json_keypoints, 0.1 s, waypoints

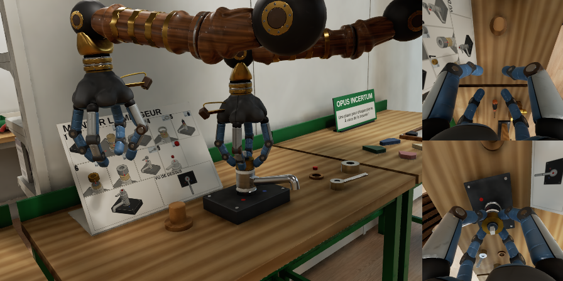R 494 54 131, -1 0 -100, 47 -88 -1, 42, tips 0 -31 179, 31 0 178, 0 31 179, -31 0 179. L 589 387 218, 0 0 -100, -77 -64 0, 65, tips 0 43 179, 43 0 178, 0 -42 179, -43 0 179. Base. Camera -145 758 427, 71 -66 -24, -69 -72 -7
{"right": {"points": [495.0, 54.2, 250.8, 479.5, 81.8, 131.0, 508.7, 27.1, 130.7], "thumb": [0.0, -30.8, 178.6], "index": [30.8, -0.5, 178.4], "middle": [-0.1, 30.7, 178.7], "ring": [-30.8, -0.2, 179.2]}, "left": {"points": [589.7, 387.5, 338.5, 556.4, 360.1, 218.6, 622.1, 414.6, 218.3], "thumb": [0.0, 42.6, 179.2], "index": [42.9, 0.4, 178.5], "middle": [0.1, -42.4, 178.9], "ring": [-43.1, 0.2, 178.8]}, "base": [0.0, 0.0, 0.000]}

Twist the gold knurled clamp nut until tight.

{"right": {"points": [493.9, 54.3, 250.9, 492.5, 78.5, 130.9, 495.6, 30.4, 130.9], "thumb": [0.0, -17.4, 172.5], "index": [10.7, 0.5, 168.2], "middle": [-1.9, 9.0, 167.8], "ring": [-8.5, -1.2, 168.2]}, "left": {"points": [589.6, 387.2, 338.8, 556.3, 359.9, 219.0, 621.8, 414.2, 218.7], "index": [43.0, 0.4, 178.4], "middle": [-0.5, -41.7, 178.9], "ring": [-43.2, -0.3, 178.9]}, "base": [0.4, 0.0, 0.000]}
